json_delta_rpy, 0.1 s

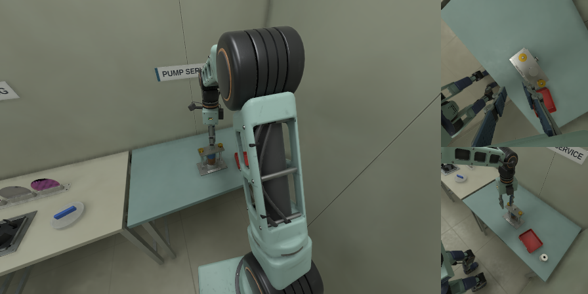R 538 57 250, -1 0 -100, 98 -19 -1, 44. Base. Camera 3 120 691, 74 -14 -66, -19 -98 0

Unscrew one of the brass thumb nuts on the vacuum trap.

{"arm": {"position": {"x": 10.3, "y": 10.3, "z": -3.6}, "rotation": {"roll": 0.0, "pitch": -0.1, "yaw": -9.0}}}
